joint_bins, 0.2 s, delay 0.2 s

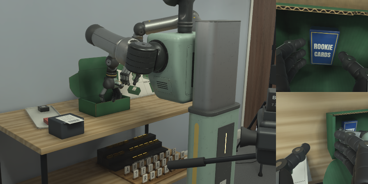R joints 120 34 -121 95 -64 28 63, 574 -171 903, 1 18 -98, 0 98 18, 48, tips 0 -33 145, 23 32 147, 0 32 147, -23 32 147. L joints 104 -3 -116 71 -66 14 74, 607 -41 804, 13 0 -99, 2 100 0, 64, tips 0 42 145, 23 -40 147, 0 -40 147, -23 -39 146. Torso joints 611. Base. Camera -892 1175 1302, 70 -68 -22, -69 -72 1

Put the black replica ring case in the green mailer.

128 128 128 128 128 128 128 98 128 128 128 128 128 128 128 128 128 128 128 128 137 141 132 138 122 132 123 130 128 128 128 128 128 128 128 128 128 128 128 128 128 128 128 128
